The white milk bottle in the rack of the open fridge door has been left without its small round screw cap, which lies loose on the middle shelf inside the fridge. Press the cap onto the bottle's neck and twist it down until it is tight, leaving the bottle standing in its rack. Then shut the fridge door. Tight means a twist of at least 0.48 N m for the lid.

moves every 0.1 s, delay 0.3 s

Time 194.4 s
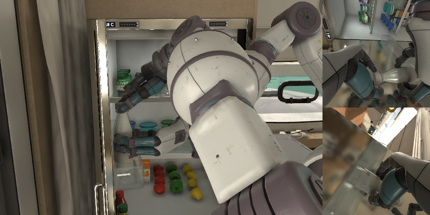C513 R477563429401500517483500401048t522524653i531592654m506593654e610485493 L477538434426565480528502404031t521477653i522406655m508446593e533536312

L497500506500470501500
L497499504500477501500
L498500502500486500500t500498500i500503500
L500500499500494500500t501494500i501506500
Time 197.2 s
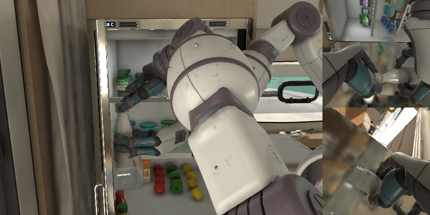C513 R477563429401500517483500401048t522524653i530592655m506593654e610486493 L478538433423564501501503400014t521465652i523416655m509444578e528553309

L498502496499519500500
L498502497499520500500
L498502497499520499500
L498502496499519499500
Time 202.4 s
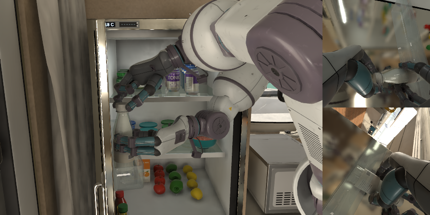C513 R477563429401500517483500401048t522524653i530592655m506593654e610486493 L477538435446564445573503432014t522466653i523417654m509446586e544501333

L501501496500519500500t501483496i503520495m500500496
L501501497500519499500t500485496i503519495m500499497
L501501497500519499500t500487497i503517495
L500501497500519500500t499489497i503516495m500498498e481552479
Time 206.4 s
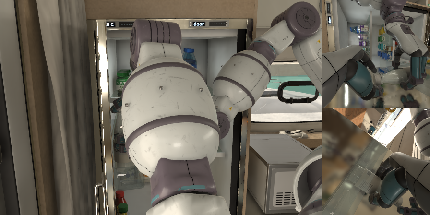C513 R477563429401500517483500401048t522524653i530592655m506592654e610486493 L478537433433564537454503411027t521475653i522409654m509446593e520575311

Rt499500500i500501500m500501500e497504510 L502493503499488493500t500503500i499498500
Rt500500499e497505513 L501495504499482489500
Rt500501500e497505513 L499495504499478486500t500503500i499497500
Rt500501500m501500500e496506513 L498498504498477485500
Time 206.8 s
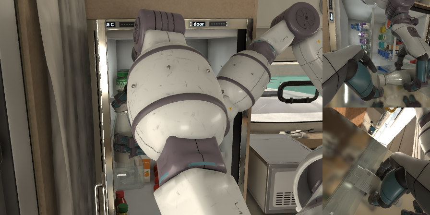C513 R477563429401500517483500401052t521522653i530594655m506594655e609486495 L479534433434570527466505406030t521477653i522407654m509446593e524564309

Rt500496500i500504500m500504500e497505512 L498496504499477486500t500503500i500497500
Ri500505500m500505500e497506513 L498497504499476486500t500503500
Rt500495500m500505500 L498498503499479488500i500498500
L499499503499484491500i500498500
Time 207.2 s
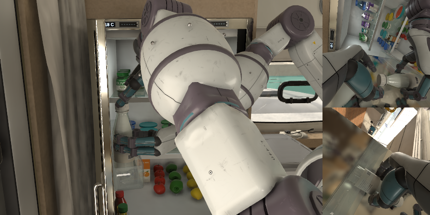C513 R477563429401500517483500401054t522521653i530595655m506595655e608488500 L478534433444582507496506400034t521479653i521404655m509446593e532542309

Rt500498500i500502500m500502500 L499498501499490494500
Ri500501500m500501500
Rt500498500i500502500m500502500
hold
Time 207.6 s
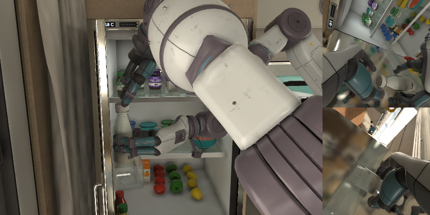C513 R477563429401500517483500401063t521516653i530599655m506600655e608489502 L478533434456590493521503402037t521482653i521402655m509446593e538528313

Rt500499500
hold
hold
hold
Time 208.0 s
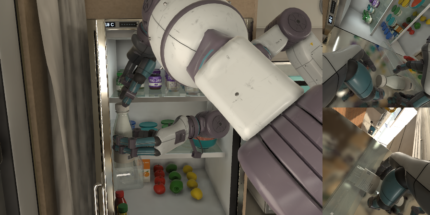C513 R477563429401500517483500401066t521515653i530601655m506601655e608489502 L478533434457590493522502402037t521482653i521402655m509446593e538527314

hold
R500499499 L500500499
hold
hold
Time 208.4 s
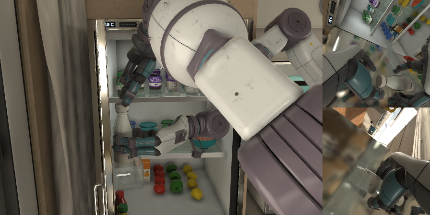C513 R477563429401500517483500401066t521515653i530601655m506601655e608489502 L478533434456590493522502402037t521482653i521402655m509446593e538527314

R501500500 L500500500
hold
hold
Re502496492
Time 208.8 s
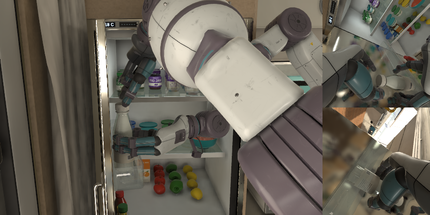C513 R477563429401500517483500401066t521515653i530601655m506601655e608489502 L478533434456590493522502402037t521482653i521402655m509446593e538527313

R500499500e505492482
Re507489475
R500500499e505492481
Re503495489
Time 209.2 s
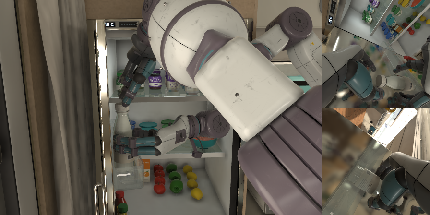C513 R477562429401500517483500401066t521515653i530601655m506601655e609487499 L478533434456590493522502402037t521482653i521402655m509446593e538527313

hold
hold
hold
hold
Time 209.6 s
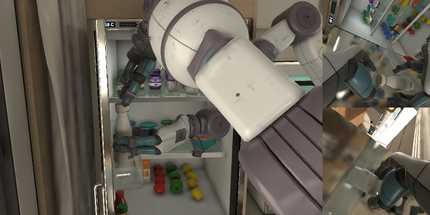C513 R477562428401500517483500401066t521515653i530601655m506601655e610485494 L478533433456590493522502402037t521482653i521402655m509446593e538527313

Rt500502500i500498500m500498500
Rt500505500i500495500m500495500
hold
Rt500505500i500495500m500495500
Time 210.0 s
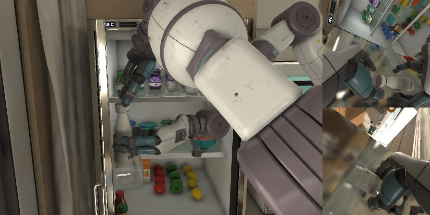C513 R477562429401500517483500401066t521515653i530601655m506601655e610485494 L478533434456590493522502402037t521482653i521402655m509446593e538527313

Rt500504500i500494500m500495500
Rt500504500i500494500m500495500
Rt500503500i500498500m500495500
Rt500504500i500495499m500499500
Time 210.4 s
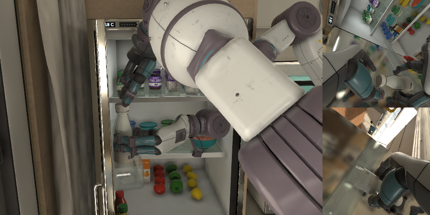C513 R477562429401500517483500401053t521521653i530594655m506594655e610485494 L478533434456590493522502402037t521482653i521402655m509446593e538527313

Rt501517497i500488497m500496498
Rt502528493i500481495m500492497
Rt502532492i499479495m500490497
Rt503532492i499478495m500489497
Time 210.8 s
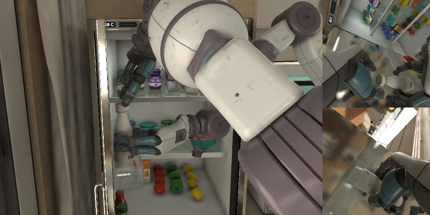C513 R477562428401500517483500401049t521522653i530592655m506592654e610485494 L478533433456590493522502402037t521482653i521402655m509446593e538527313

hold
hold
Lt500502501i500498501m500500501
Lt500508502i502490502m499499514
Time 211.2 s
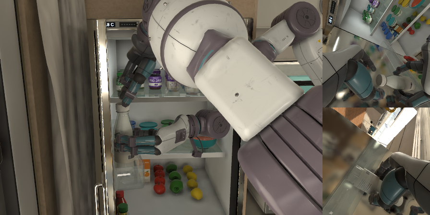C513 R477563428401500517483500401048t521523653i530592654m506592654e610485494 L478533434456590493522502402037t521482653i521402655m509446593e538527313

Lt500519501i505480501m498488538
Lt501522500i507475499m499453556
Lt501522497i507479497m501428546
Lt500516498i508488498m502436524
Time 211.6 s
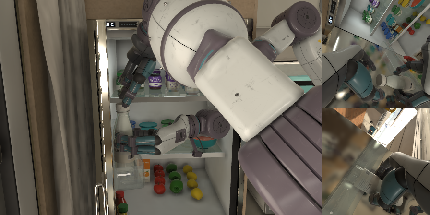C513 R477563428401500517483500401048t521523653i530592654m506592654e610485494 L478533434456590493522502402051t521490655i523392656m508445608e538527313

Lt500509498m502468503
Lm501488499
hold
L499502500500499500500t500495501i500505500m500503500
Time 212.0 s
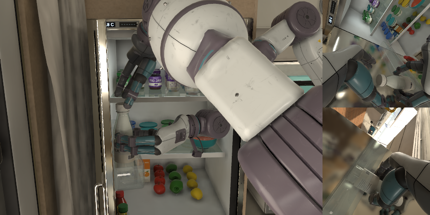C513 R477563428401500517483500401048t521523653i530592654m506592654e610485494 L478533434456590493522502402119t521513652i532372654m509374655e538527313

L497507500501498500500t500491501i500509501m500509500
L496508500501497500500t500489501i500511500m500512500
L497506499500496500500t499489500i500510500m500512500
L499502499500496500500t499489500i500510500m500511500
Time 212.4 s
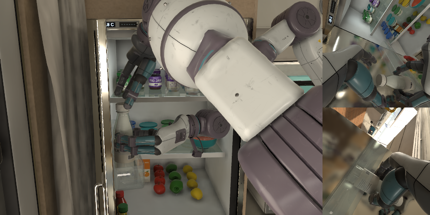C513 R477562429401500517483500401048t521523653i530592654m506592654e610485494 L478534434456590492523503403113t522509653i533376654m509375654e538528313

L501501501500497500500t499489500i500510500m500511500
L501501501500497500500t500489500i500511500m500511500
L500501501500496500500t500488500i500511500m500511500
L500501500500496500500t500489500i500511500m500511500
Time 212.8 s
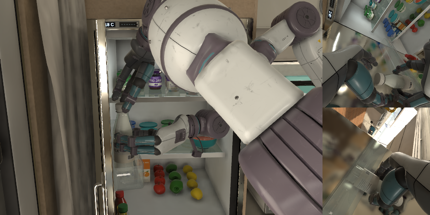C513 R477562428401500517483500401048t521523653i530592654m506592654e610485494 L477536433457590490528503404082t521494653i533391654m509391654e538527313

L500501500500496500500t500490500i500511500m500510500
L500502500500497500500t500492500i500505500m500505500
L500502501500497500500t500498500i500504500m500504500
L500501501500497500500t500498500
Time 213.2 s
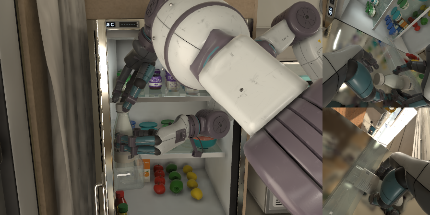C513 R477563428401500517483500401048t521523653i530592654m506592654e610485494 L477536433458590488533503406059t521482653i533403654m509403654e539525314

L500501500500496500500
L500501500500496500500t501493499i500505499m500504499
L500501500500496500500t501500500i501500500m500499500
L500501501500493500500t500501500m500499500
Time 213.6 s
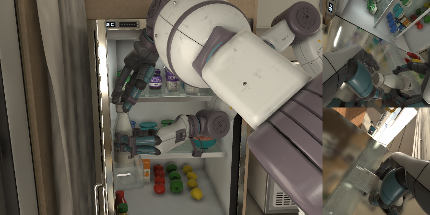C513 R477563428401500517483500401048t521523653i530592654m506592654e610485494 L477537434458590486538503407051t521478653i533406654m509407654e541523314

L500502501500487500500t500502501i500498501m500498501
L500502502500482500500
L500502503500478500500
L500502503500482501500t500497500i500504500m500503500
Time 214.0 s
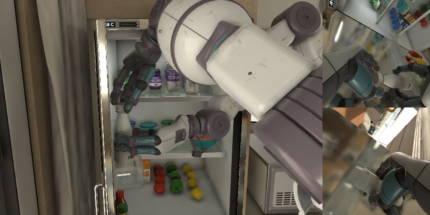C513 R477563428401500517483500401048t521523653i530591654m506592654e610485494 L477538433461590481548503412050t522477653i534407655m509407654e543518316

L500502502500491501500t500493500i500506500m500505500
Li500506500m500505500
L499500498500500500500t500494500i500506500m500505500
Lt500495500i500506500m500505500
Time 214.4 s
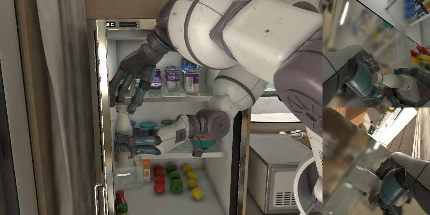C513 R477562429401500517483500401048t522523653i530592654m506592654e610485494 L477539434466590472567503426045t522475654i533410655m509409654e549507322

Lt500495500i500506500m500505500
Lt499495500i500501500m500505500
Lt499498500m500505500
Li500503499m500501500
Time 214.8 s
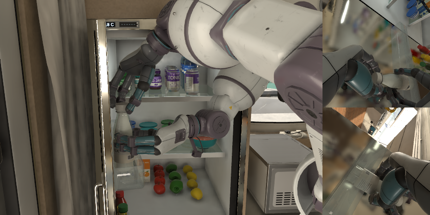C513 R477562428401500517483500401048t521523653i530592654m506592654e610485494 L477539433466590473567503426032t522468654i534416655m509415655e549507322

Lt501488497i499510498m500505498
Lt502476493i499514497m500510496
hold
Lt502476492i498514496m499511496
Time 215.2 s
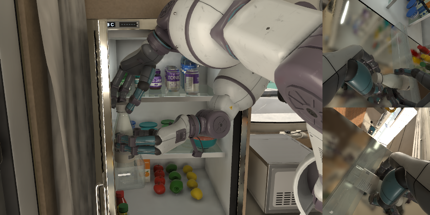C513 R477563429401500517483500401048t521523653i530592654m506592654e610485494 L477539434466590472567503426029t522467654i534417655m509417655e549507322

Lt502474491i498515495m499512495
L500500500500504500500t503471490i497517495m499514495
L501500499500512500500t503470489i497518494m499514494
L501500497500519500500
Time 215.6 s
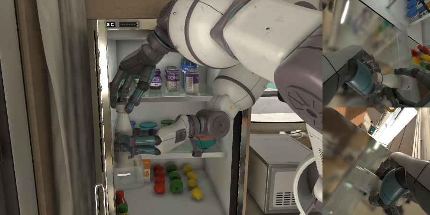C513 R477562429401500517483500401048t521524653i530592654m506592654e610485494 L477539434466590473567503426026t522465653i534418655m509418654e549507322

Rt502531492m500490498 L500500496500522500500
L499500497500522500500
L500501498500521500500t499471490i498520494
L501501499499521500500t496472490i498521494m501512495
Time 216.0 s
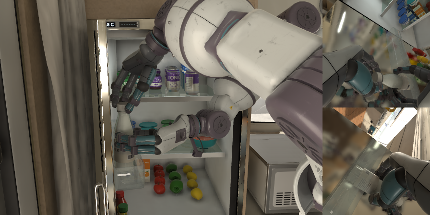C513 R477562429402500517483500402048t522523653i529592655m506592654e610485493 L477539433460590481549503413026t525464653i534416655m508419654e543518316

L501501499499521499500
L500501499500522499500
L499501498500522500500t493473491
L498502498500522500500
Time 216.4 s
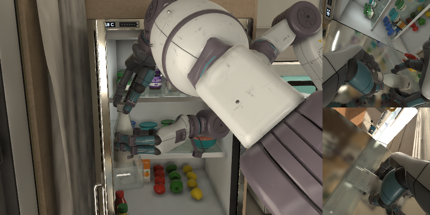C513 R477562429402500518482500402048t521524653i529592655m505592655e610485493 L477538433456590493522503402025t528463652i534416655m508419654e536531312

L499502498500522500500t490474491
L500502499500518500500
L500502500500511500500t488474491
Rt502530493i500477494m501488496
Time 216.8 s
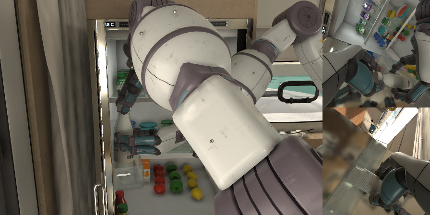C513 R477563429402500519481500402048t521524653i529592655m505593655e611485492 L477538433456590506493503400024t530462652i534416655m508419654e530541311

hold
Lt486474491
Lt494487496i499511497m500506497
Lt500499500i500500501m500499500
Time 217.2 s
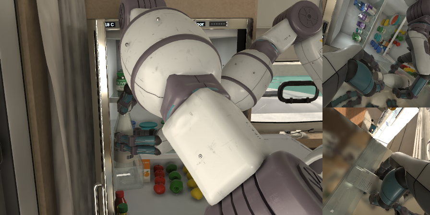C513 R477563429402500519481500402048t521524652i529592655m506593655e611485492 L477538433457590510485503401024t530463652i534415655m508420654e529543312

Lt500501500i500499500
hold
Lt499501500i500499500m500500499
Li500498500m500500499
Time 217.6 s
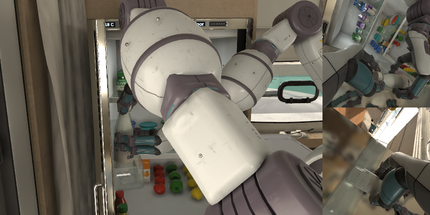C513 R477563429402500518482500402048t521524653i530592655m506592655e610485492 L477538433457590510484503401027t531464653i534414656m508418655e529543312

Lt499504500i500495500m500495500
Lt495510500i500493499m501491500
Lt492516500i500492499m501486500
Lt493511500m501491500
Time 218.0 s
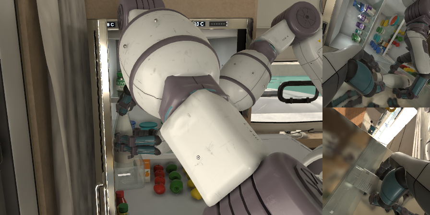C513 R477563429401500517483500401048t521523653i530591654m506592654e610485494 L477539433457590510483503401034t530467653i534411656m508414654e529544312

Lm501496500
hold
Lt499500501
hold
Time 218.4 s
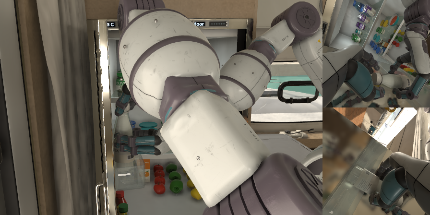C513 R477563429401500517483500401048t521523653i530591654m506592654e610485494 L477539433457590510483503401055t523479653i534405655m509404654e529544312

hold
Rt501516497i500489498m500494498 L501496501
Rt501500500i500499500m500499500 L503493501
Rt500499500i500501500m500501500 L506488501499499500500
